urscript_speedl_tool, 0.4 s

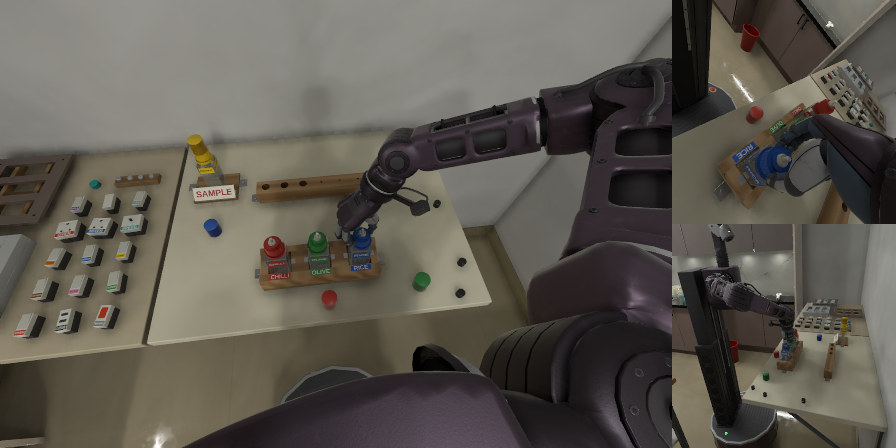R 50 513 299, 19 98 7, -91 20 -35, 29, tips 12 18 104, 21 60 105, 5 59 105, -8 34 48, -18 34 43. Base. Head -19 58. Camera 651, 0 84 54, 100 0 0

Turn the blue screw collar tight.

speedl(in_tool([-0.002, 0.001, 0.000, 0.01, 0.15, 0.68]), a=5)
rq_move(210)
set_thumb([0.000, 0.000, 0.000])
set_index([0.000, 0.000, 0.000])
set_middle([0.000, 0.000, 0.000])
set_ring([0.000, 0.000, 0.000])
set_little([-0.001, 0.002, -0.002])
set_base([0.000, 0.000, 0.000])
set_head([0.00, 0.00])
